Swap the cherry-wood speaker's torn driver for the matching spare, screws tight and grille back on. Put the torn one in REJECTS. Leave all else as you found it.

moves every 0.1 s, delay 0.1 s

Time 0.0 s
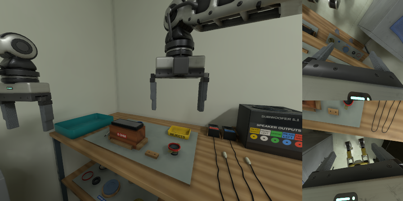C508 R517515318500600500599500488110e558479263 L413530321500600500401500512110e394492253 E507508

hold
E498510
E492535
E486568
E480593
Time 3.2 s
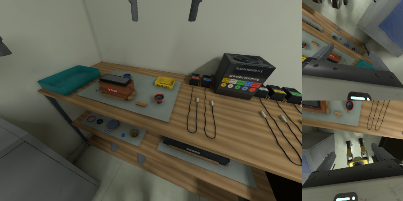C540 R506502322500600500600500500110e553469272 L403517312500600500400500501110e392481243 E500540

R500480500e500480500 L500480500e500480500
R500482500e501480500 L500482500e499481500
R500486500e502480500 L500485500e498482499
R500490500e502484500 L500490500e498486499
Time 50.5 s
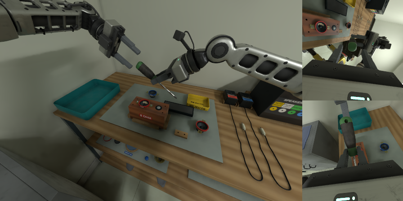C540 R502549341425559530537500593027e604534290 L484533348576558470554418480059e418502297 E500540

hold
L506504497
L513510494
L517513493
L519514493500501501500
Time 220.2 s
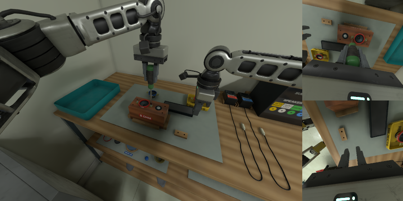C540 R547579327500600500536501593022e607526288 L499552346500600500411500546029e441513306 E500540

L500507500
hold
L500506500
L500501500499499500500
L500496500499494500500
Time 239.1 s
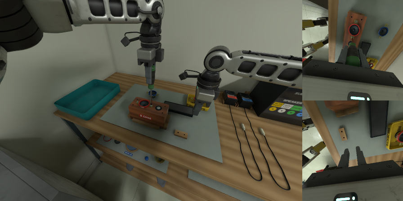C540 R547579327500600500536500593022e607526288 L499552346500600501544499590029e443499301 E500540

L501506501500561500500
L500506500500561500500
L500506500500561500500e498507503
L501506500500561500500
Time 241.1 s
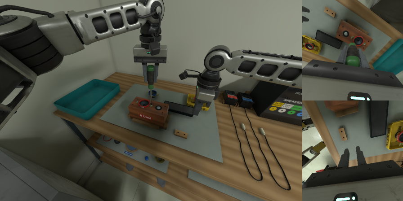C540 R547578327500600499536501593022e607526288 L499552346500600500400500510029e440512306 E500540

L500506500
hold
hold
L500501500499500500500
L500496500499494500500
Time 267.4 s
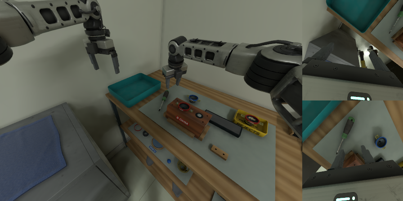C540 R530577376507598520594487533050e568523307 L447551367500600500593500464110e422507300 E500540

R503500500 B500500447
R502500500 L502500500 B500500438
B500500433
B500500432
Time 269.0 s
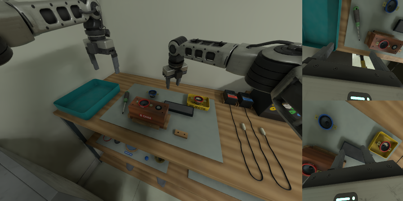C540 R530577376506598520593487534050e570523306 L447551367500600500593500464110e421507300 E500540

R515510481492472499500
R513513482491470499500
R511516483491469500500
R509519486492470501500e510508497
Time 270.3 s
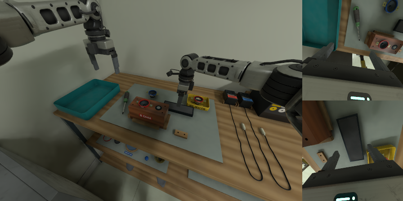C540 R540593362499600499535501594086e582531304 L447551367500600500593500464110e421507300 E500540

R498522501501500499500
R499528501
R499527501
R499523501
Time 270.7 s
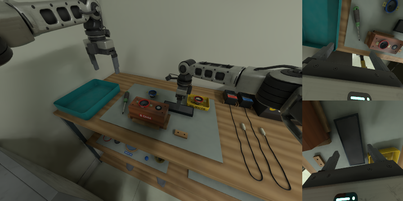C540 R540600362500600500535500594086e580535304 L447551367500600500593500464110e421507300 E500540

R499518500
R500510500
hold
R500500500
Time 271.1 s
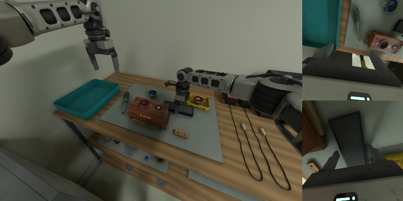C540 R539608363500600500535500594086e579539304 L447551367500600500593500464110e421507300 E500540

R500500500500501500460
R500500500500501500460
R500500500500500500460
R500500500500500500490
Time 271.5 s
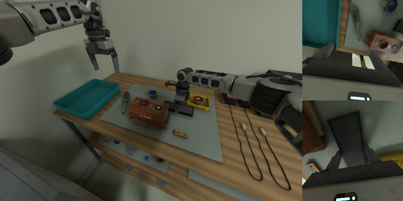C540 R539608363500600500536500593070e579539304 L447551367500600500593500464110e421507300 E500540

R500500500500500500490
R500500500500500500490
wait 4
R500488500e501491501
R499475499e503483500
R496462498
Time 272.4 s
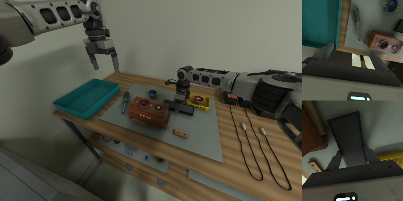C540 R539604363500600500536500593067e579537304 L446551367500600500593500464110e421507300 E500540

R490455497
R483454494
R475456492
R468463489
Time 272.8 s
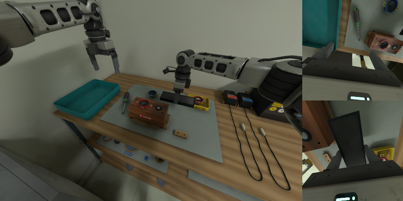C540 R534586361500600500536500593067e580529304 L447552367500600500593500464110e421507300 E500540

R462470486e481482503
R458477485e476483504
R455484484
R453493483
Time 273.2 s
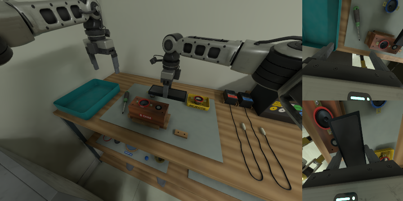C540 R517573355500600500536500593067e571521306 L447551367500600500593500464110e421507300 E500540

R454502484
R462511487
R473519490
R486520495
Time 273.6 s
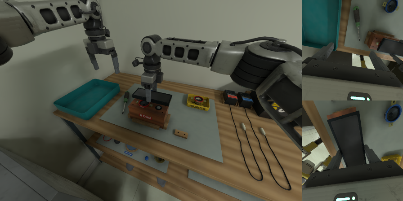C540 R499576348500600500536500593067e559521307 L447551367500600500593500464110e421507300 E500540

R494517498
R499510500
hold
hold
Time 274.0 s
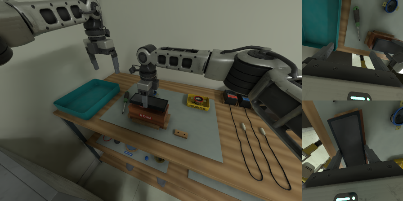C540 R496582347500600500536500593067e557525308 L447551367500600500593500464110e421507300 E500540

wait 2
R500504499
R500508499
R500509499e500501500
R500508500
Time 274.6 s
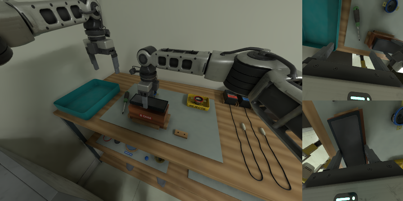C540 R496583347500600500536500593067e557526308 L447551367500600500593500464110e421507300 E500540

hold
hold
hold
R500504500
R500507500
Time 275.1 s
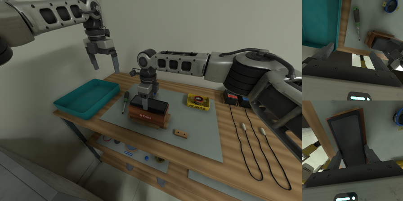C540 R496585347500600500536500593067e557526308 L447551367500600500593500464110e421507300 E500540

R500510500
R500513500
hold
R501513499
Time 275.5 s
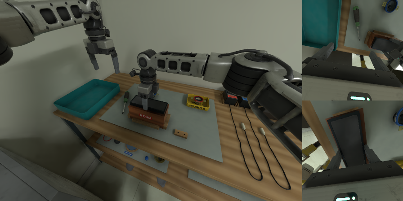C540 R496586348500600500536500593067e557527308 L447551367500600500593500464110e421507301 E500540

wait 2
R501505499
R501499499
R501497499
hold
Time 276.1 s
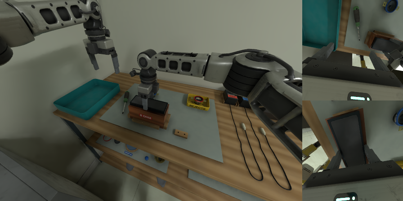C540 R496586347499600500536500593067e557527308 L447551367500600500593500464110e421507300 E500540

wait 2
R500497500
hold
R500500500500500500500
hold
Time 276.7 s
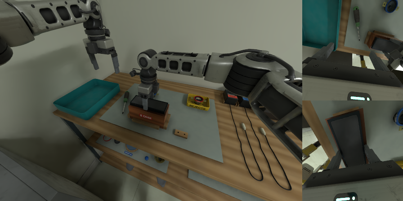C540 R496586347499600500536500593067e557527308 L447551367500600500593500464110e421507300 E500540

hold
hold
R500500500500500500523
hold
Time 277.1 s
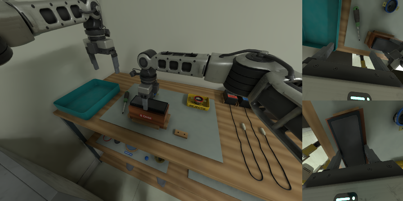C540 R496586347499600500536500593070e557527308 L447551367500600500593500464110e421507300 E500540

hold
hold
R500499499
R500490499
R501479500500500499500
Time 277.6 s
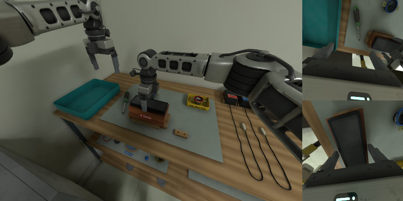C540 R496585347499600500536500593090e557527308 L447551367500600500593500464110e421507300 E500540

R509472497
R520470492
R532473488
R540480484500500500520e544487490
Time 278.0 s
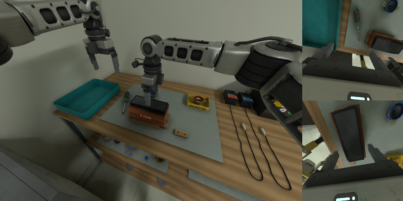C540 R502573345500600500536499593090e562521307 L447551367500600500593500464110e421507300 E500540

R545486482e547490487
R546490482e547494484
R546493482499500500500e546498481
R547495482e543500479
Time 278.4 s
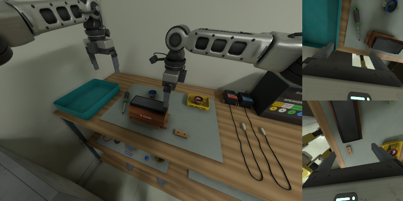C540 R522567337500600501536499593110e582517302 L447551367500600500593500464110e421507300 E500540

R547497482e542502476
R545500482e540505474
R536504485e530505478
R525507490
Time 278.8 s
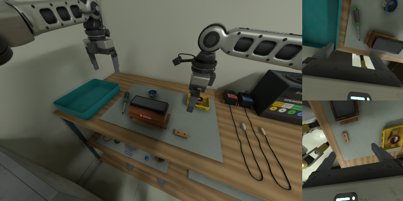C540 R542566329500600501536500593110e600518292 L447551367500600500593500464110e421507300 E500540

R513506495
R505503499
hold
hold
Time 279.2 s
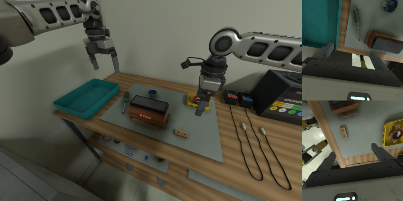C540 R547568327500600500536500593110e606519287 L447551367500600500593500464110e421507300 E500540

hold
hold
hold
hold
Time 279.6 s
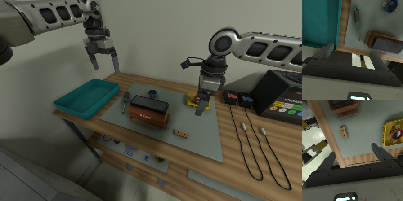C540 R547568327500600500536500593110e606519287 L447551367500600500593500464110e421507300 E500540

hold
hold
hold
hold
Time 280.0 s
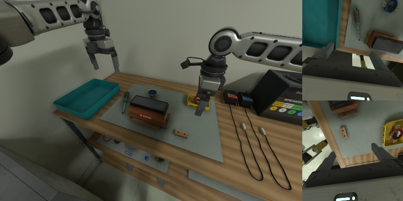C540 R547568327500600500536500593110e606519287 L447551367500600500593500464110e421507300 E500540

done
